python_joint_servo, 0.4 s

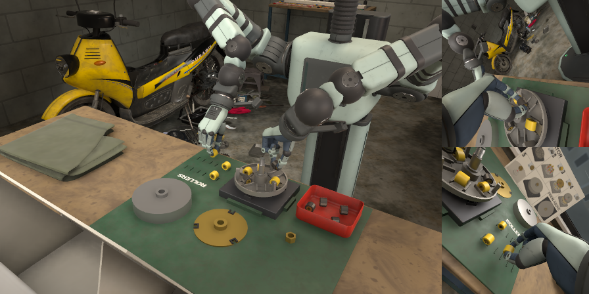R joints 140 32 45 130 53 14 -3, 465 -164 50, 1 -2 -100, 100 2 1, 3, tips 13 28 104, 13 50 105, 6 37 57, -8 34 51. L joints 129 17 42 87 7 -58 -106, 476 25 88, 6 -4 -100, 50 87 -1, 4, tips 13 -27 104, 13 -50 105, 5 -37 57, -9 -34 51. Torso joints 631. Base. Camera 1122 312 519, -72 -49 -49, -57 82 1
right.servo_j([2.452, 0.560, 0.791, 2.270, 0.931, 0.244, -0.048])
right.gripper.move(0.003)
right.move_thumb(0.013, 0.028, 0.104)
right.move_index(0.013, 0.050, 0.105)
right.move_middle(0.006, 0.037, 0.057)
right.move_ring(-0.008, 0.034, 0.051)
left.servo_j([2.250, 0.296, 0.740, 1.525, 0.125, -1.015, -1.854])
left.gripper.move(0.004)
left.move_thumb(0.013, -0.027, 0.104)
left.move_index(0.013, -0.050, 0.105)
left.move_middle(0.005, -0.037, 0.057)
left.move_ring(-0.009, -0.034, 0.051)
torso.move(0.631)
base.move(0.000, 0.000, 0.000)

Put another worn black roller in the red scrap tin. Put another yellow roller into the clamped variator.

right.servo_j([2.573, 0.830, 0.851, 2.160, 0.750, -0.096, -0.713])
right.gripper.move(0.000)
right.move_thumb(0.014, 0.042, 0.099)
right.move_index(0.015, 0.038, 0.100)
right.move_middle(0.006, 0.037, 0.054)
right.move_ring(-0.008, 0.035, 0.048)
left.servo_j([2.296, 0.402, 0.644, 1.451, 0.143, -1.130, -1.852])
left.gripper.move(0.000)
left.move_thumb(0.013, -0.032, 0.103)
left.move_index(0.014, -0.045, 0.103)
left.move_middle(0.005, -0.037, 0.055)
left.move_ring(-0.009, -0.034, 0.050)
torso.move(0.630)
